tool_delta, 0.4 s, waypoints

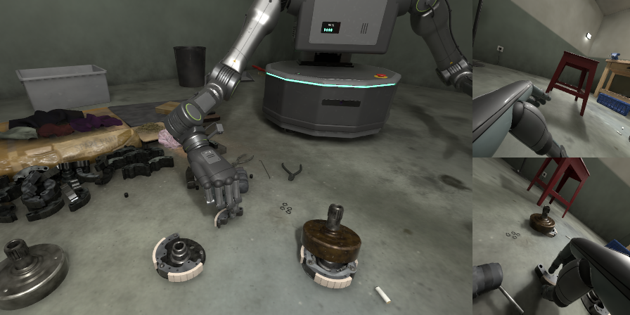R -16 409 493, 12 98 -14, 63 -19 -75, 14, tips 18 33 148, 18 79 149, 8 51 88, -12 48 79, -26 46 71. L 817 270 671, -68 46 -56, -47 31 83, 114, tips 18 13 147, 25 -124 148, 5 -124 149, -15 -125 145, -33 -123 122. Camera 432, 1 47 88, 100 -2 0

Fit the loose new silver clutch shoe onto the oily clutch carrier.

R500499502500500500491t499506500i500494500m500500500r500500500l500500499 L500500500
